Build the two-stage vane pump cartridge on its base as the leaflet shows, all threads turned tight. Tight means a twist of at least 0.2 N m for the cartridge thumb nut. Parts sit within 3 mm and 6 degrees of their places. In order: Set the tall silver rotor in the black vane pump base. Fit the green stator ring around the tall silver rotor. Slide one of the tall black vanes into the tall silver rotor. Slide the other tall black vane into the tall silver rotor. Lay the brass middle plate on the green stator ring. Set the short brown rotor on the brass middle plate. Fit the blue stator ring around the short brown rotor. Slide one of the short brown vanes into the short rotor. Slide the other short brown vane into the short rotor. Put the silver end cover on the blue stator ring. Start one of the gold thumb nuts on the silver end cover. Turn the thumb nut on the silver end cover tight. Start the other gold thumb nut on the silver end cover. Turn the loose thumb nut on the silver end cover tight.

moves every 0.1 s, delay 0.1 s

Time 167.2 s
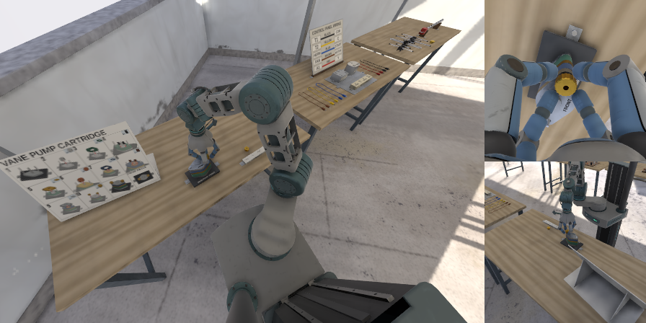C556 R458654360500600500533499406031t500475658i525500658m500525658r474500657e514555330

R500500500500456500500
R500500500500479500500
hold
hold
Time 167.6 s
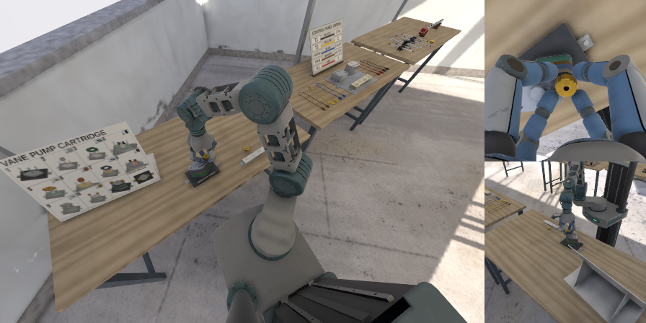C556 R458654360500600500575499434031t500475658i525500658m500525658r474500657e514555330

Rt500501500i498500500m500498500r501500500
R500500500500501500500t500505500i494500500m500494500r505500500
R500500500500502500500
R500500500500504500500t500505500i494500500m500494500
R500500500500507500500t500505500i499500499m500499499r505500500
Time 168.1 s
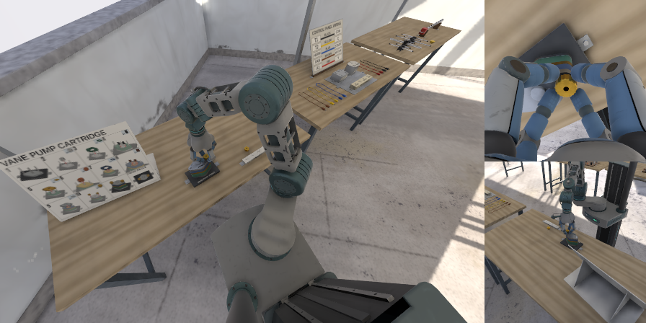C556 R458654360500600500573499432024t500479658i522500658m500522658r478500657e514555330

R500500500500513500500t500500499r505500500
R500500500500520500500t500502499i496500498m500496498r501500499
R501500500500534500500t500507497i487500495m500487495r508500496e502502500
R501500500500547500500t500512495i480500491m500480491r514500492
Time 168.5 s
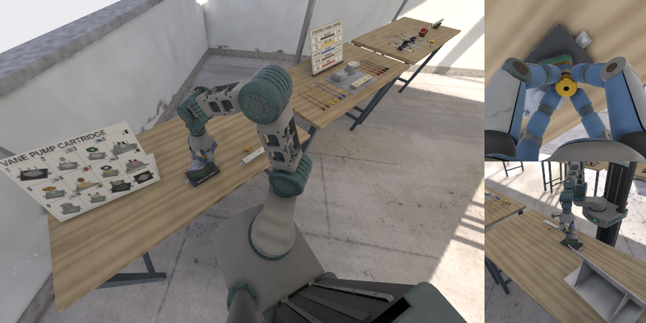C556 R458654360500600500555499417023t500479658i522500658m500522658r480500658e514555330

R500500499500553500500t500515493i476500488m500476488r521500489
R500500500500555500500
R500500500500555500500r520500489
R500500500500555500500
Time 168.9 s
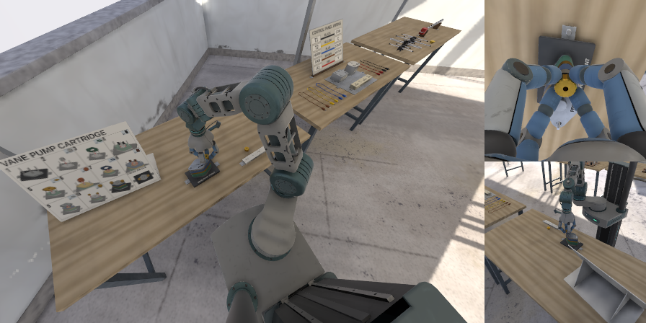C556 R458654360500600500482500402020t500481657i520500658m500520658r481500657e514554330

R500500499500555500500
R500500499500555500500e501503500
R500500500500555500500
R500500500500555500500
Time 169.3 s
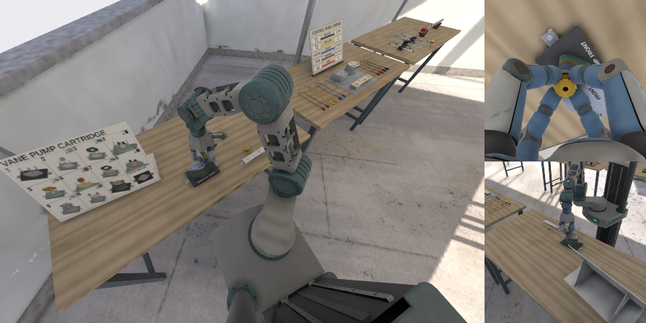C556 R458654360500600500417500445020t500481657i520500658m500520658r481500657e514555330

R500500500500555500500
R500500500500555500500
R500500500500555500500
R500500500500555500500
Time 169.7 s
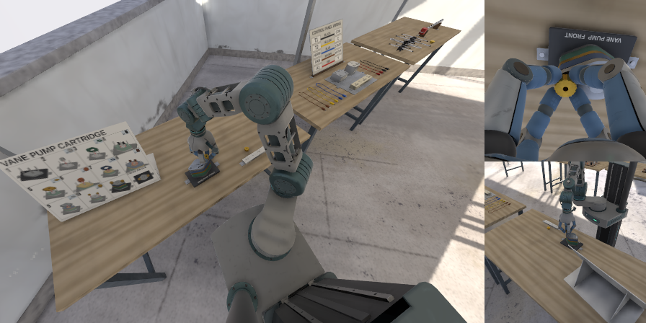C556 R458654360500600500402500522020t500481657i520500658m500520658r481500657e514554330

R500500500500556500500
R500500500500556500500
R500500500500555500500
R500500500500555500500
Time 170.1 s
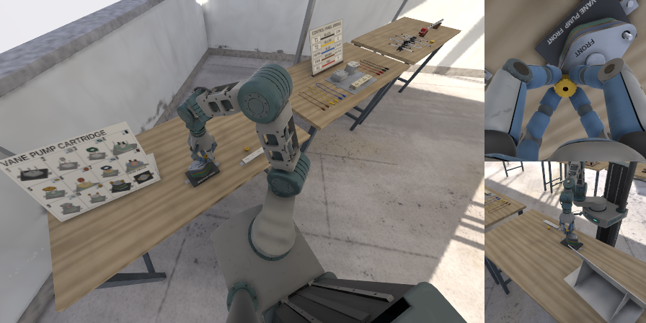C556 R458654360500600500449500586020t500481657i520500658m500520658r481500657e513554330

R500500500500555500500e502502500
R500500500500555500500
R500500500500555500500
R500500500500555500500
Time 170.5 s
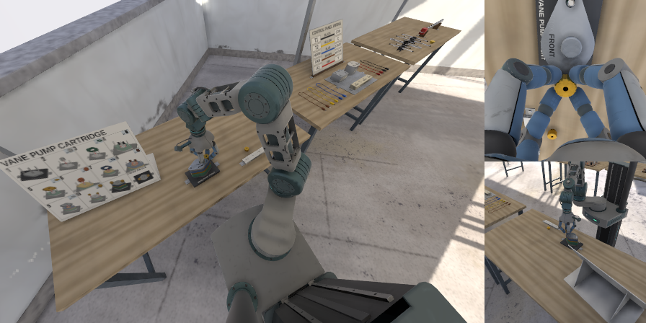C556 R458654360500600500526500597020t500481657i520500658m500520658r481500657e513554330

R500500500500555500500
R500500500500555500500
R500500500500555500500
R501500500501555500500
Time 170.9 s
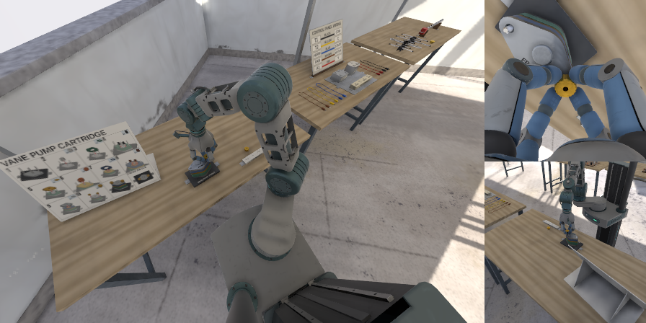C556 R458654360500600499587500549020t500481657i520500658m500520658r481500657e513553330

R501500500500555500500
R501500500500552500500
R501500500500533500500
Rt500515492i478500489m501478489
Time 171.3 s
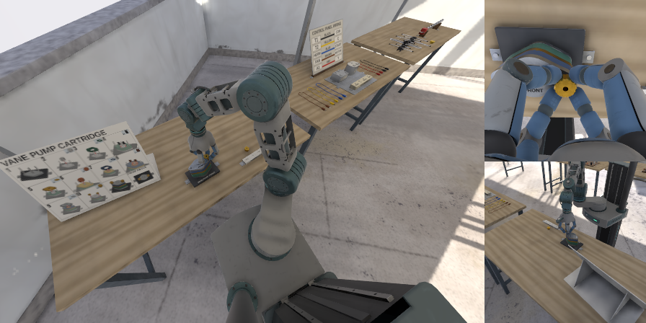C556 R458654360500600500597500476020t500481657i520500658m500520658r481500657e513552329

R501500500500502500500
hold
hold
R501500500500498500500t500507497i489500495m500489495r510500495
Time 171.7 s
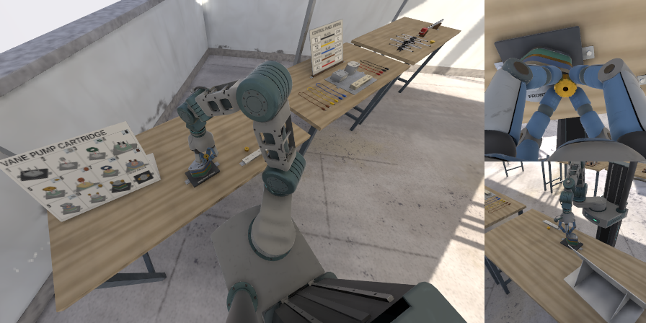C556 R458654360500600500596500471020t500481657i520500658m500520658r481500657e513552330

R501500500500495500500t500500501i500500499m500500499r499500500
R501500500500487500500t500498500i502500500m500502500r498500500
R501500500500476500500t500496500i504500500m500504500r496500500
R500500500500460500500t500496499i504500500m500504500r496500500e502504501
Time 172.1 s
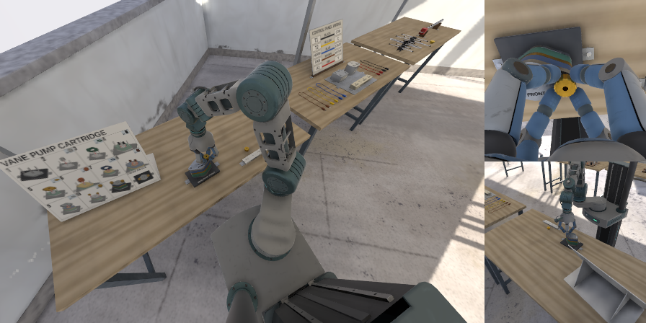C556 R459654360500600500599500484024t500478658i522500658m500522658r478500657e513552329

R500499500500448500500
R500499500500442500500m500503500r499500500
R499500500500441500500m500501500
R500500500500441500500
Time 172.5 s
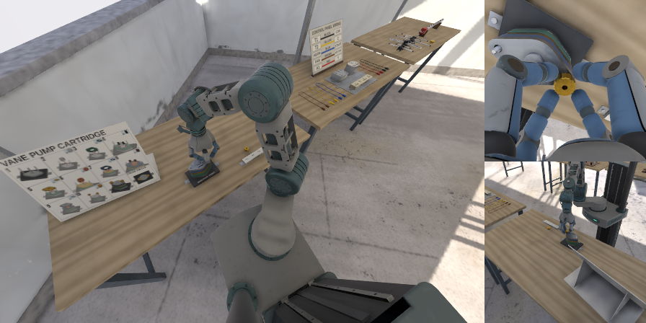C556 R458654360500600500589500546031t500475657i525500658m500525658r475500657e513553330

R501500500500441500500r499500500
R500500500500440500500
R499500500500440499500
R500499500500441499500
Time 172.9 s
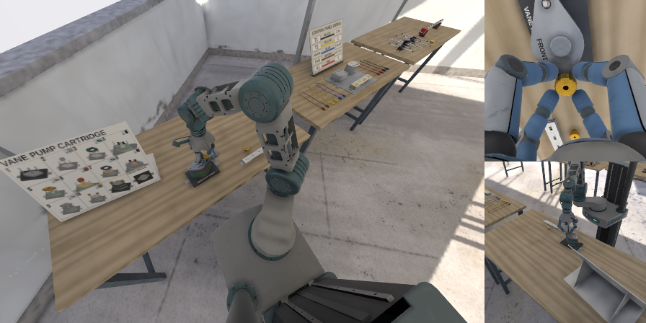C556 R458654360500600500511500599031t500475657i525500658m500526658r475500657e513553330

R500499500500441500500
R500500500500441500500
R500500500500441500500e501504501
R500500500500441500500
